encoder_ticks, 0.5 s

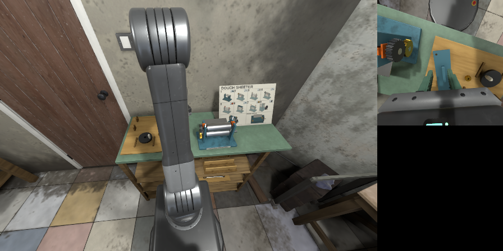R joints -7 26 101 0 53 -14, 468 -16 150, 0 0 -100, -37 93 0, 36. Torso joints 459. Base. Head -5 44. Camera -87 -7 684, 71 -7 -70, -9 -100 0
1968,2343,3194,2045,2656,1885,36,459,0,0,2048,1988,2554

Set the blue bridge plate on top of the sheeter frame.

1955,2350,3196,2046,2647,1883,36,459,0,0,2048,1988,2554
